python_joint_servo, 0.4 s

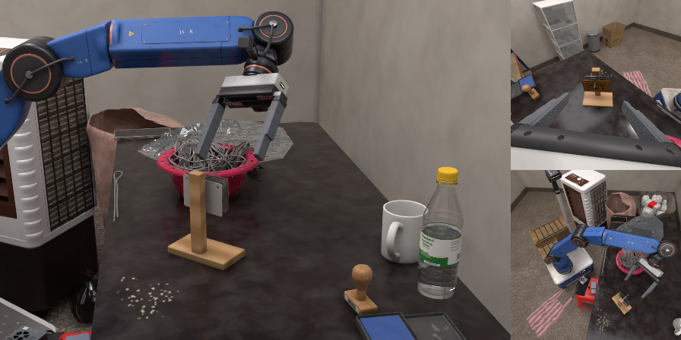R joints -37 38 50 -45 110 121, 1010 261 174, 14 -72 -68, -98 -3 -17, 127. Camera 1750 -671 564, -55 76 -34, 81 59 0
arm.servo_j([-0.645, 0.667, 0.872, -0.779, 1.916, 2.105])
arm.gripper.move(0.127)

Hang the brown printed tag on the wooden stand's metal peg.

arm.servo_j([-0.651, 0.672, 0.852, -0.784, 1.934, 2.096])
